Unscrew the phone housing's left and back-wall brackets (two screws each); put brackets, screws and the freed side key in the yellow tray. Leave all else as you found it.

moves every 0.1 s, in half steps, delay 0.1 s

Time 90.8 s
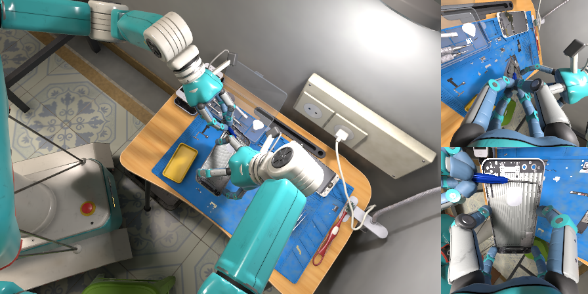C568 R507664303450582527516540409096t500445624i553500624m500554623r444500624e491619230 L508657328554570453581442507003t500508622i508500623m500492623r491500623e435657394

L500496497432416553500i484503490r517503490
L499498499432416553500i484503491r517503490
L499496499434416555500i484503491r517503490
L500496497434416555500i484503491r517503490e488532433
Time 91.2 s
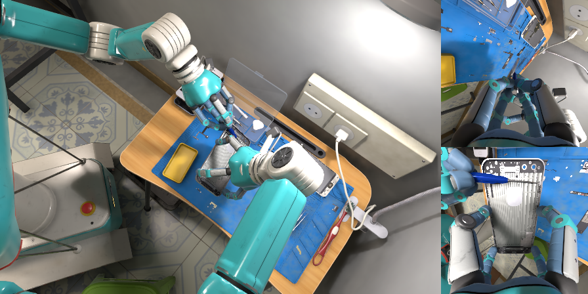C568 R507664303450582527516539409096t500445624i553500624m500554623r444500624e491619230 L508657327556568453567495574003t500508622i508500623m500492623r491500623e432666384

L499496499441426545500i484503490r517503490
L496494501466458525500i484503490r517503490e493512474
L493488504497496503500t500490494i485503491m500515491r516503491e503492521
L494490503531538475500t500493496i488503494m500511494r512503494e511478554
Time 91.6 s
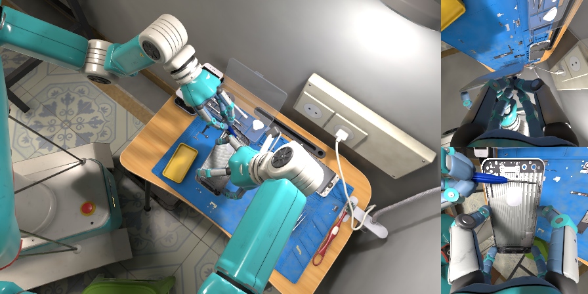C568 R507663303450582527516540410096t500445624i553500624m500554623r444500624e491619230 L507657328558568454529536589003t500508623i508500623m500492623r491500623e430671374

L499494501555568456500t500492496i488503494r512503494
L499498501563578451500i488503494r513503494
L499496501565580449500i488503493r513503493
L497498500565580449500t500491495i487503492m500513493r514503492
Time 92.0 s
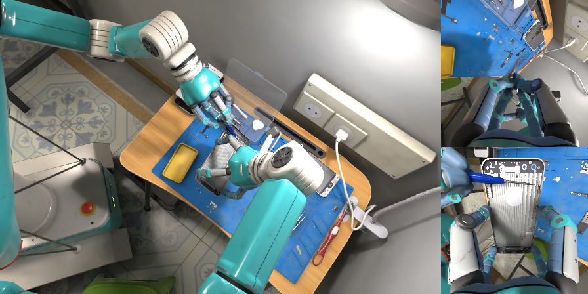C568 R507663303450582527516540410096t500445624i553500624m500554623r444500624e491619230 L507656328556569454572488569004t500509623i509500623m500492623r490500624e433665386

L499496501565582449500i488503493m500512493r513503492
L499496501563582448500t500490494i486503492m500514492r515503491
L500498500563580448500t500489494i484503491m500515491r516503491
L500498500566580448500t500489493i483503490m500517490r517503490
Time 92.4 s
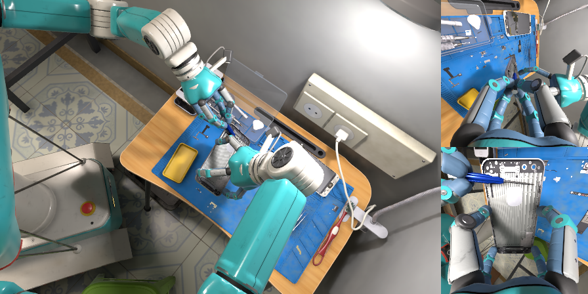C568 R507663303450582527516540410096t500445624i553500624m500554623r444500624e491619230 L507656328554570454580440502003t500508623i509500623m500492623r490500623e435656396

L500496500566580448500i483503490r517503490
L499496501565582449500i484503490r517503490
L497496500565582449500t500490494i484503490r517503490
L500496500563580448500i484503490r517503490
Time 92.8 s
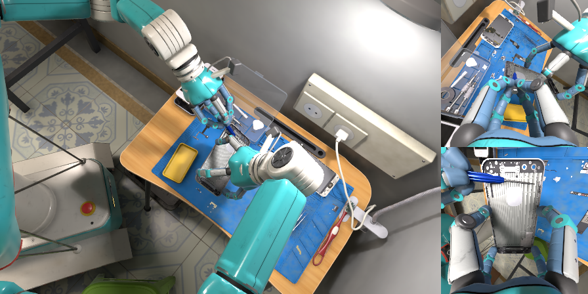C568 R507663303450582527516540410096t500445624i553500624m500554623r444500624e491619230 L507656328554572456534434433003t500508622i508500623m500492623r491500623e437646402

L499496499563580448500i484503490r517503490
L500496500565582449500t500489494i484503490r517503490
L500496500565582449500i484503490r517503490e501474510
L499496501565580449500i484503490r517503490
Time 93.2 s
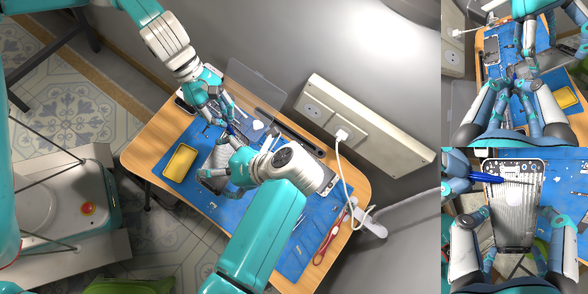C568 R507663303450582527516540410096t500445624i553500624m500554623r444500624e491619230 L507656328555572458465474410003t500508623i508500623m500492623r490500623e437638406

L497496500566580448500i484503490r517503490
L499494499566582448500i484503490r517503490
L499496499565582449500i484503490r517503490
L499498499565580449500i484503490r517503490
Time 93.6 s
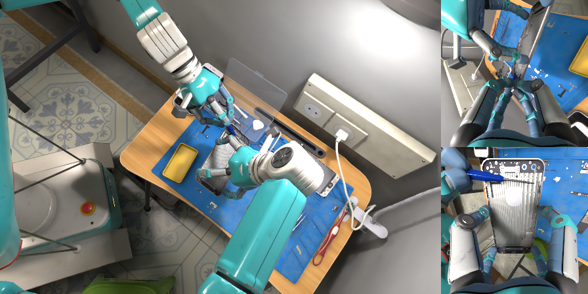C568 R507663303450582527516540410096t500445624i553500624m500554623r444500624e491619230 L507656328557571459422534448003t500508623i508500623m500492623r490500623e437631409

L500498500560576451500i484503491r517503490
L500496500549560461500i484503491r517503490
L499496501532540476500i484503490r517503490
L497496500516520488500t500491495i487503492m500513492r514503492
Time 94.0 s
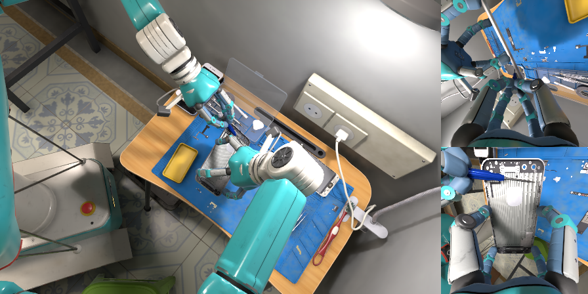C568 R507664303450582527516540410096t500445624i553500624m500554623r444500624e491619230 L507656328559569459426567508003t500508623i508500623m500492623r491500623e437624411

Lt500492495i488503493m500511493r513503493
L499496499i488503493r513503493
Li488503493r513503493
Li488503493r513503493
Lt500492496i488503494r513503493
L499498499i488503494m500512494r513503493
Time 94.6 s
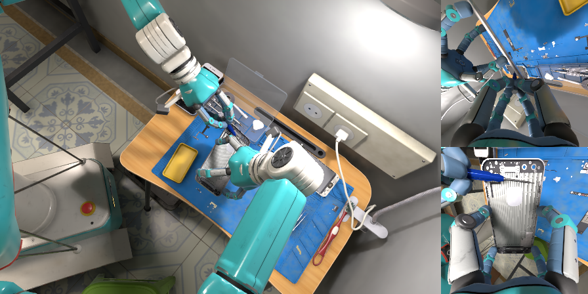C568 R507663303450582527516540410096t500445624i553500624m500554623r444500624e491619230 L507656328559569458429569515003t500508622i509500623m500491623r490500624e437623411

L500500497i488503494r513503493
Li488503493r513503493
L503502497i488503493r513503493
Li488503493r513503493
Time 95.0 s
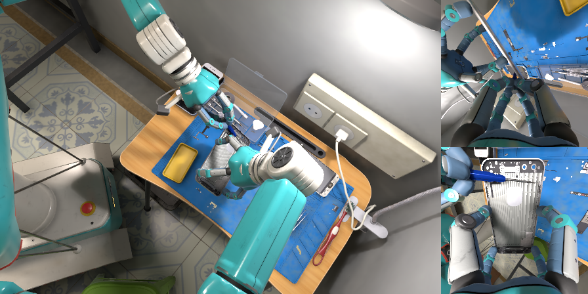C568 R507663303450582527516540410096t500445624i553500624m500554623r444500624e491619230 L507656328559569458429569514004t500508623i509500623m500491623r490500624e437623411

L501500499i488503493r513503493
Li488503493r513503493
Li488503493r513503493
Li488503493r513503493
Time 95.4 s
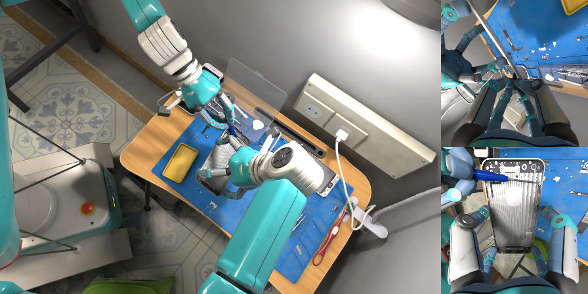C568 R507664303450582527516540410096t500445624i553500624m500554623r444500624e491619230 L508657328559569458429569514004t500508623i509500623m500491623r490500624e437624410

Li488503493r513503493
Li488503493r513503493
Li488503493r513503493
L500498497i488503493r513503493
L500498497493490507500i488503493r513503493
L499498499466460525500i488503493m500512493r513503493
L500500500444430543500t500491495i486503492m500514492r515503492
L500500500434418552500t500492495i488503493m500512493r513503493
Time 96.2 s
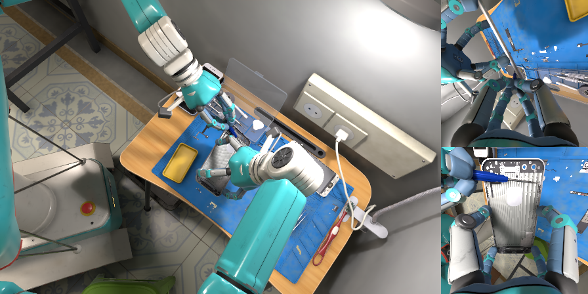C568 R507664303450582527516540409096t500445624i553500624m500554623r444500624e491619230 L508657327559570458423564498003t500508623i509500623m500491623r490500624e438625410

L499498499432416553500t500491495i486503492m500514492r515503492
L499498499432416553500t500490494i484503491m500516491r516503491
L499498499432416553500t500489494i483503490m500517490r517503490
L500498500432416553500i483503490r517503490
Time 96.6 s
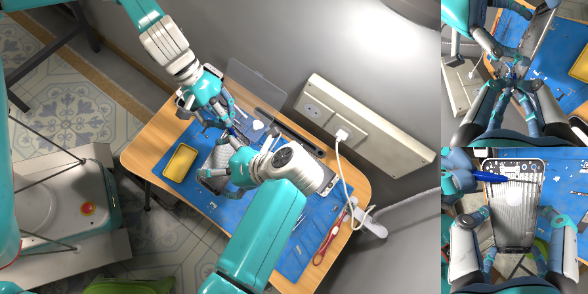C568 R507664303450582527516539409096t500445624i553500624m500554623r444500624e491619230 L508657327557572459431515429003t500508623i509500623m500492623r491500624e438634407

L500498500432416553500i484503490r517503490
L499498499432416553500i484503490r517503490e495550477
L499500499432416553500i484503490r517503490
L499500499432414553500i484503491r517503490
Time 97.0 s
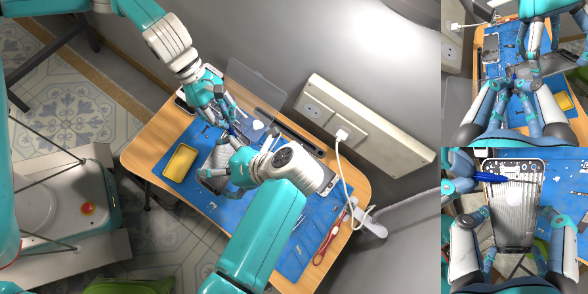C568 R507663303450582527516539409096t500445624i553500624m500554623r444500624e491618230 L508657328554572457490455411003t500508623i508500623m500492623r490500624e437643403

L499498499432414553500i484503491r517503490
L500498497432416553500i484503491r517503490
L500498497432416553500i484503490r517503490
L499498499432416553500i484503490r517503490
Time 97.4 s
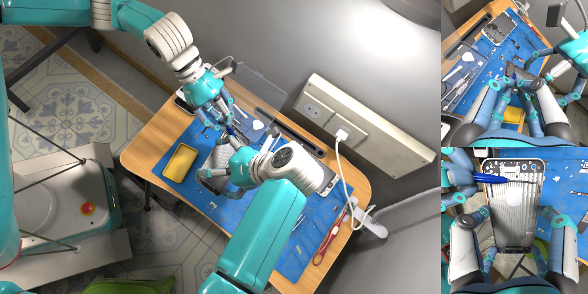C568 R507664303450582527516539409096t500445624i553500624m500554623r444500624e491619230 L508657327554571455558430459003t500508623i508500623m500492623r490500624e436652398

L499498499434416552500i484503491r517503490e491548457
L500498497434416552500i484503491r517503490
L500498497432416553500i484503491r517503490
L500496497432416553500i484503490r517503490
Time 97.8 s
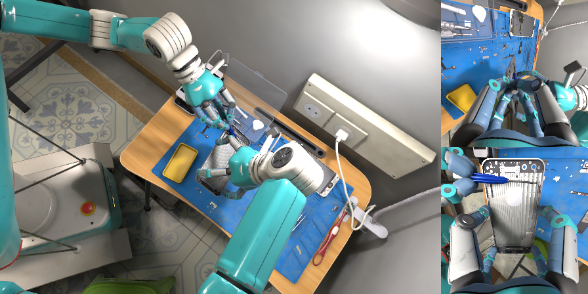C568 R507664303450582527515539409096t500445624i553500624m500554623r444500624e491619230 L508657327555569453583458536003t500508623i508500623m500492623r491500624e434662389

L500496497432416553500i484503490r517503490
L500496497432416553500i484503490r517503490e486532431
L499496499440426547500i484503491r517503490
L496492501466458528500i484503491r517503490e494510473
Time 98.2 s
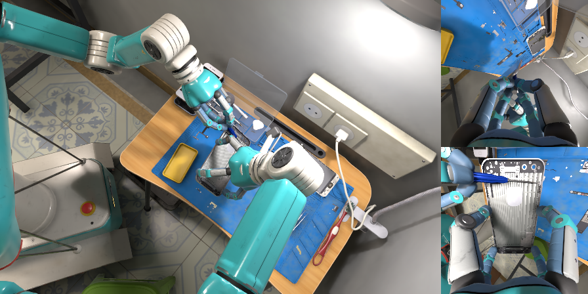C568 R507664303450582527516539409096t500445624i553500624m500554623r444500624e491619230 L508657327557568454548518586003t500508623i508500623m500492623r490500624e431669377

L494490503497496503500i484503491r517503490e503492521
L494490503531538475500t500492495i487503492m500513492r514503492e510478556
L497494500555568456500i488503493m500511493r513503493
L499496501565580449500i488503493r513503493
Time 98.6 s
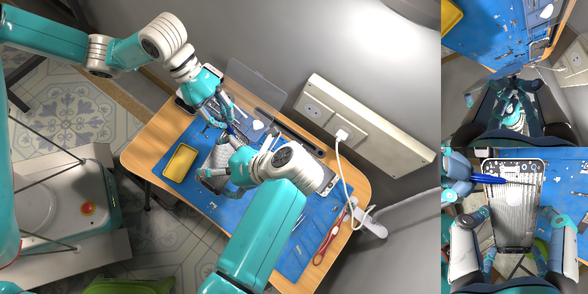C568 R507663303450582528516540410096t500445624i553500624m500554623r444500624e491618230 L507656328557568454541525588003t500508623i508500623m500492623r490500624e431669379

L499496501566580448500i488503493m500512493r513503492
L499496501563580448500t500491495i486503492m500514492r515503492
L500498500563582448500t500490494i484503491m500516491r516503490
L499498501565582449500t500489494i483503490m500517490r517503490
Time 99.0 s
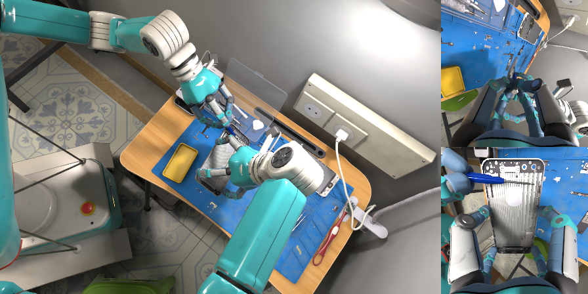C568 R507663303450582528516540410096t500445624i553500624m500554623r444500624e491619230 L507656328555569453582467547003t500508622i509500623m500491623r490500623e434661391

L497496500565580449500i484503490r517503490
L499496499563580448500i484503490r517503490
L500496500565580447500i484503490r517503490
L499496501566580448500i484503490r517503490
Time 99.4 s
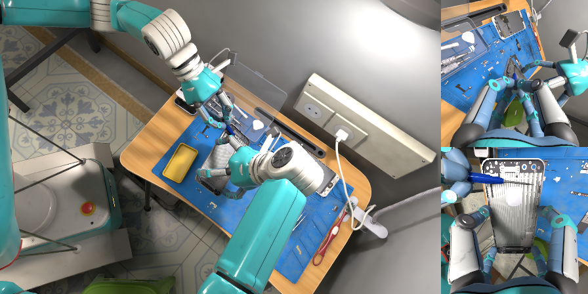C568 R507663303450582527516540410096t500445624i553500624m500554623r444500624e491619230 L507656328554571454568432474003t500508623i508500623m500492623r491500623e436651399

L499496501565582449500i484503490r517503490
L500496500565582449500i484503490r517503490
L500498500565580449500i484503490r517503490
L499496499565580449500i484503490r517503490
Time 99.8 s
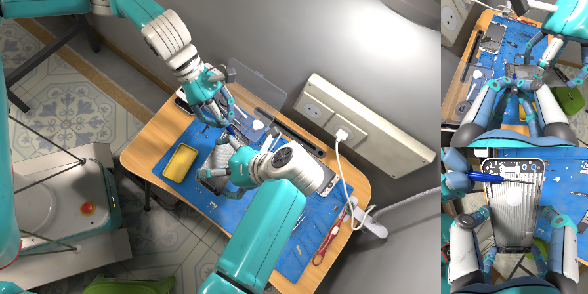C568 R507664303450582527516540410096t500445624i553500624m500554623r444500624e491619230 L507656328554572457508445417003t500508623i508500623m500492623r491500623e437642404

L499496501565582449500i484503490r517503490e501476510
L499496499563582448500i484503490r517503490
L499496499563582448500i484503490r517503490
L500496500566580448500i484503490r517503490
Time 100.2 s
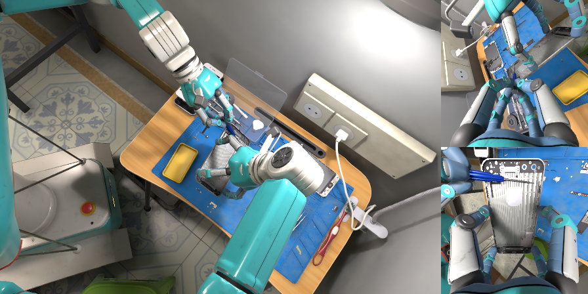C568 R507663303450582527516540410096t500445624i553500624m500554623r444500624e491619230 L507656328556572459444496417003t500508623i508500623m500492623r491500623e437636407

L500496500566580448500i484503490r517503490
L499496499565582449500i484503490r517503490
L497496500562576452500i484503490r517503490
L497496500549560461500i484503490r517503490
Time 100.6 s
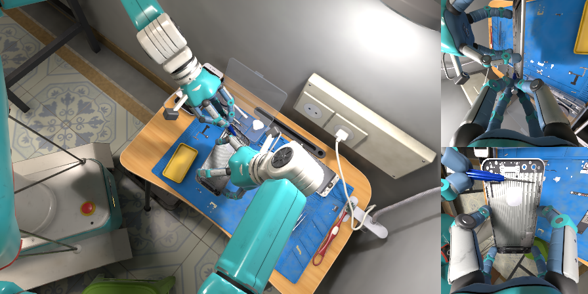C568 R507664303450582527516540410096t500445624i553500624m500554623r444500624e491619230 L507656328558570459419552473003t500508623i508500623m500492623r491500623e437627410

L500498500532540473500t500490494i485503491m500515491r516503490
L499498499516520488500t500492496i488503494m500511494r513503493
Li488503494r513503493
Li488503494r513503494
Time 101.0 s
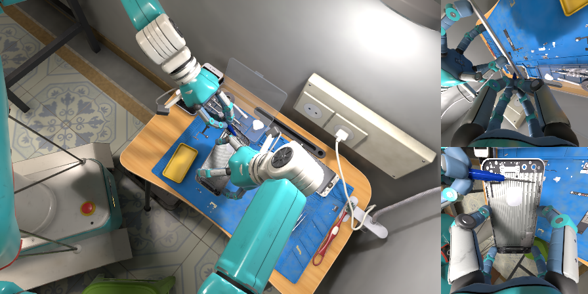C568 R507664303450582527516540410096t500445624i553500624m500554623r444500624e491619230 L507656328559569458429569514003t500508623i508500623m500492623r490500623e437624411

Lt500492495i488503493r513503493
Li488503493r513503493
Li488503493r513503493
Li488503494r513503493
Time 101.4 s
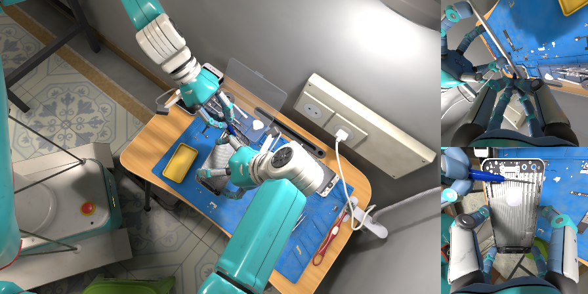C568 R507663303450582527516540410096t500445624i553500624m500554623r444500624e491619230 L507656328559569458429569515004t500508623i509500623m500491623r490500624e437623411

L500498500i488503494r513503493
L501500499i488503494r513503493
L502502496i488503493r513503493
L502502496i488503493r513503493
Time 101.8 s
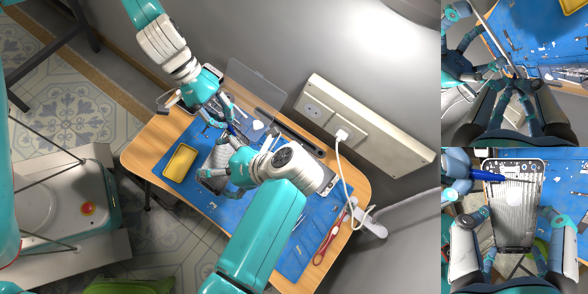C568 R507663303450582527516540410096t500445624i553500624m500554623r444500624e491619230 L508656328559569458429569514004t500508622i509500623m500491623r490500624e437624411

Li488503493r513503493
Li488503493r513503493
Li488503493r513503493
Lt500492496i488503493r513503493
Li488503493r513503493
Li488503493r513503493
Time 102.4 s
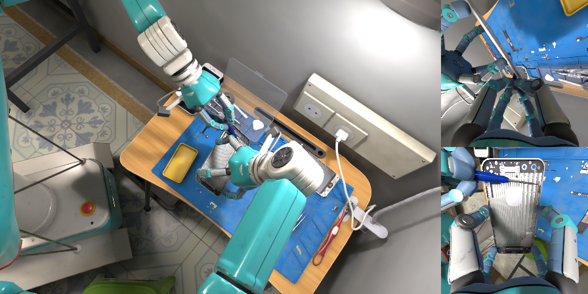C568 R507663303450582527516540410096t500445624i553500624m500554623r444500624e491619230 L508657327559569458429569514004t500509623i509500623m500491623r490500624e437624410

L499496501i488503494r513503493
L497492503i488503494r513503493
L494490503i488503493r513503492
Li488503493r513503493
Li488503493r513503493
Li488503493r513503493
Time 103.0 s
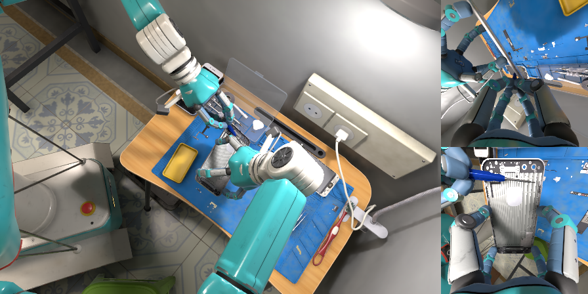C568 R507663303450582527516540410096t500445624i553500624m500554623r444500624e491619230 L507656328559569458429569514004t500509623i509500623m500491623r490500624e437623411

Li488503493r513503493
Li488503493r513503493
Li488503493r513503493
Li488503493r513503493
L500498500i488503493r513503493
L501500499i488503493r513503493
L500502497i488503494r513503493
L500502497i488503494r513503493
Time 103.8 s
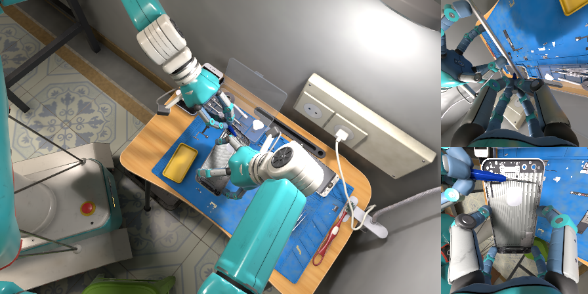C568 R507663303450582527516540410096t500445624i553500624m500554623r444500624e491619230 L508657328559569458429569514004t500508623i509500623m500491623r490500624e437624410

Li488503493r513503493
Li488503493r513503493
Li488503493r513503493
Li488503493r513503493
Li488503493r513503493
Li488503493r513503493
L500496500i488503493r513503493
L499494501i488503494r513503493
L497492503i488503494r513503493
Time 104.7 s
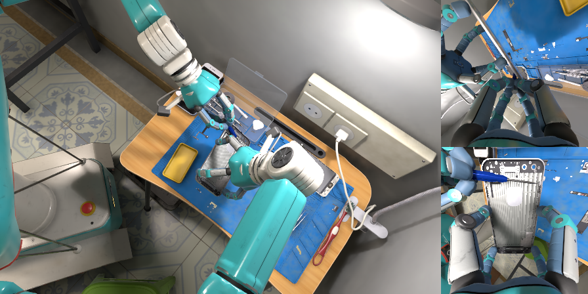C568 R507664303450582527516540410096t500445624i553500624m500554623r444500624e491619230 L508657328559569458429569514004t500508623i509500623m500491623r490500624e437624410

Li488503493r513503493
L499496499i487503493r513503493
L500500497i487503493r513503493
L502500496i488503493r513503493
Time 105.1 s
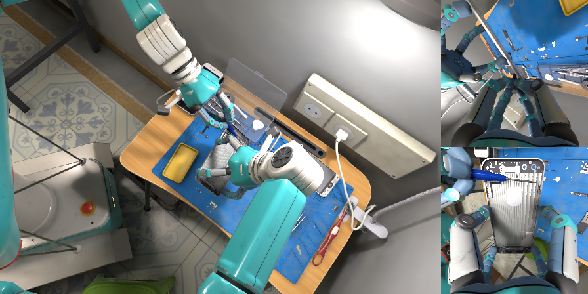C568 R507663303450582527516540410096t500445624i553500624m500554623r444500624e491619230 L508656328559569458429569514004t500508623i509500623m500491623r490500624e437624411

Li488503493r513503493
Li488503493r513503493
L500498500i488503493r513503493
Li488503493r513503493
Li488503493r513503493
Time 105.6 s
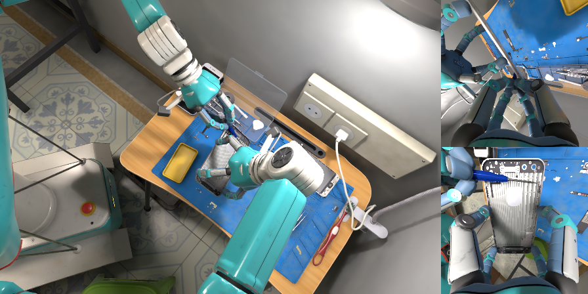C568 R507664303450582527516540410096t500445624i553500624m500554623r444500624e491619230 L508657328559569458429569514004t500508623i509500623m500491623r490500624e437624410

Li488503493r513503493
Li488503493r513503493
L499498499i488503493r513503493
L499500499491490505500i488503493r513503493
L499500499466460525500i488503493r513503493
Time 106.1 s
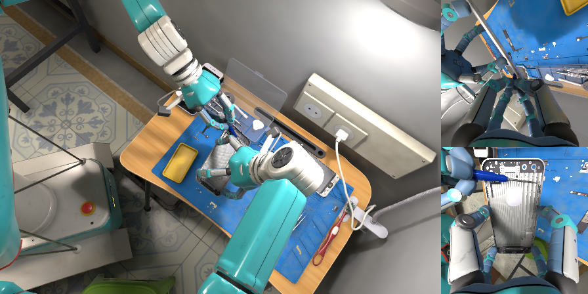C568 R507664303450582527516540410096t500445624i553500624m500554623r444500624e491619230 L508657328559569458429569514003t500508623i509500623m500491623r490500624e437624410

L500498500444430543500t500491495i486503492m500512493r514503492
L500496500434418552500t500490494i485503491m500514491r516503490
L499498499432416553500t500489493i483503490m500516490r518503489
L500498500432416553500i483503490r518503490
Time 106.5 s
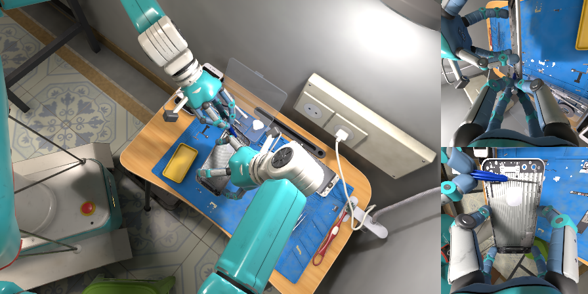C568 R507664303450582527516540409096t500445624i553500624m500554623r444500624e491619230 L508657328558570459419544461003t500508623i509500623m500491623r491500623e438630409

L500498500432416553500i483503490r517503490
L500498500432416553500i483503490r517503490
L499498499432416553500t500490495i483503490r518503490
L499498499432416553500t500490494i483503490r518503489
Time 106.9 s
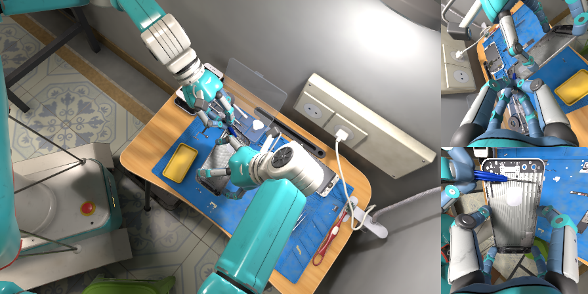C568 R507664303450582527516540409096t500445624i553500624m500554623r444500624e491619230 L508657328555572459456483412003t500508622i508500623m500492623r491500623e438638405

L497498500432416553500i483503490r518503489
L499498499432416553500i483503490r518503489e494550473
L499496499432416553500i483503490r518503489
L499498499432416553500i483503490r518503489
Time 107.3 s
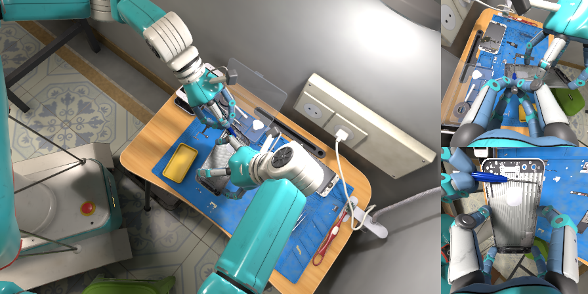C568 R507664303450582527516540410096t500445624i553500624m500554623r444500624e491619230 L508657328554572456526436428003t500508622i508500623m500492623r491500623e437648401

L499496499432416553500i483503490r518503489
L499498499434416555500i483503490r518503489
L499498499434416555500i483503490r518503489
L499496499432414553500i483503490r518503489e488546451
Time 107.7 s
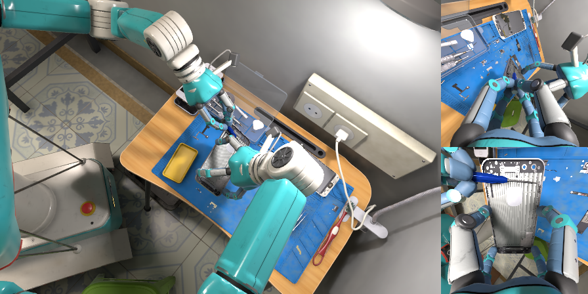C568 R507663303450582527516540410096t500445624i553500624m500554623r444500624e491619230 L508657328554570453578438496003t500508622i508500623m500492623r491500623e435657394

L500496497434416552500i483503490r518503489
L500496497432416553500i483503490r518503489
L499498499432416553500i483503490r518503489
L499496499432416553500i483503490r518503489
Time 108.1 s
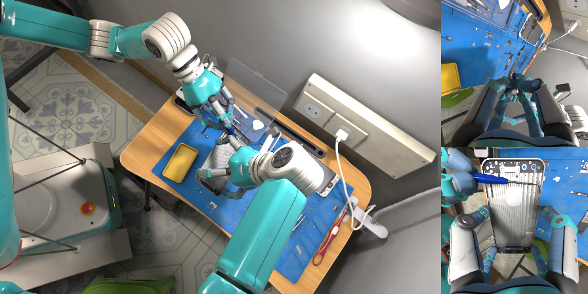C568 R507663303450582527516540410096t500445624i553500624m500554623r444500624e491619230 L508657327556568453573487567003t500508622i508500623m500492623r491500623e432666384

L497494500441426548500i483503490r518503489
L494492503466458528500i483503490r518503489
L493490504490486509500i484503491m501515492r517503490
Lt500493496i488503493m501511494r513503492
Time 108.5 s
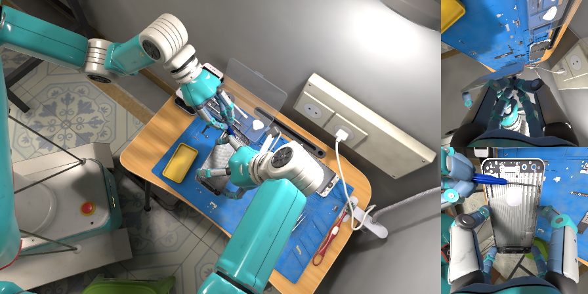C568 R507663303450582527516540410096t500445624i553500624m500554623r444500624e491619230 L507657328558568454529536589003t500508622i508500623m500492623r491500623e430671374

L497494500i488503493r513503492
Li487503493r513503493
Li487503493r513503493
Li487503493r513503493
L500496500i487503493r513503493
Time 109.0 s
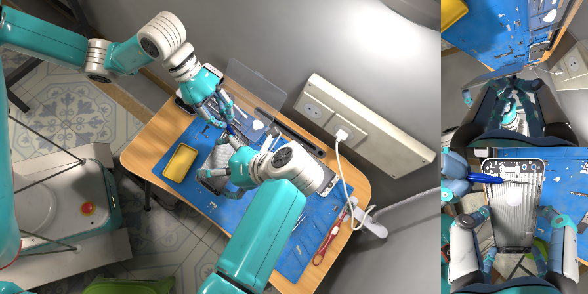C568 R507663303450582527516540410096t500445624i553500624m500554623r444500624e491619230 L507656328558568454528536589004t500508622i509500623m500491623r490500623e431670374

Li487503493r513503493
Li487503493r513503493
Li487503493r513503493e500500508
L497492500i487503493r513503493
L497488503i487503493r513503493e505492517
L496484504i487503493r513503493e506490522
